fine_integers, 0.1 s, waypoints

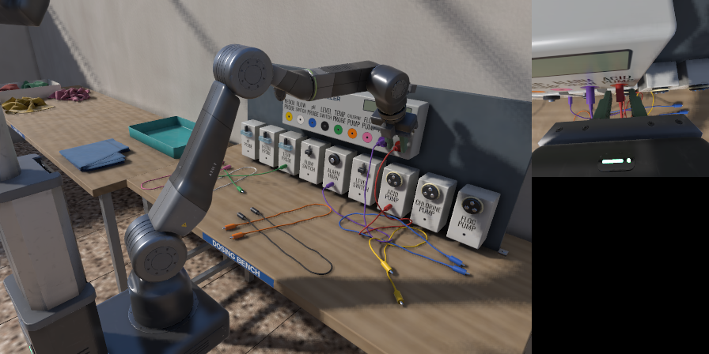R 718 -232 261, 52 0 -85, 0 -100 0, 30. Base. Camera -241 -637 615, 65 63 -43, 70 -71 1
71827,-23242,26137,-30214,-44,-8516,3045,0,0,0

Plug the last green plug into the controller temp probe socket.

71150,-23231,27614,-30252,10,-8454,3045,-18,5,3
